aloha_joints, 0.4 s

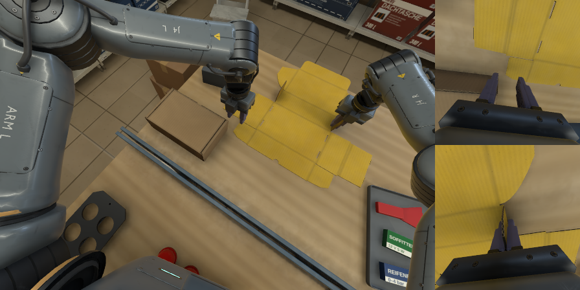R joints 96 13 -134 35 -67 38 -49, 671 -307 879, 0 0 -100, -24 -97 0, 6. L joints 113 14 -121 87 -61 26 -30, 530 62 943, -3 -10 -99, -24 -97 10, 40. Torso joints 359. Base. Camera 213 19 1466, 34 12 -93, 34 -94 0
[1.966, 0.249, -2.108, 1.527, -1.060, 0.456, -0.517, 0.43, 1.678, 0.236, -2.338, 0.614, -1.178, 0.658, -0.853, 0.07, 0.359, 0.000, 0.000, 0.000]

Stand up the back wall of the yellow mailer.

[1.966, 0.249, -2.108, 1.527, -1.061, 0.456, -0.517, 0.43, 1.678, 0.234, -2.340, 0.613, -1.177, 0.660, -0.853, 0.43, 0.359, 0.000, 0.000, 0.000]
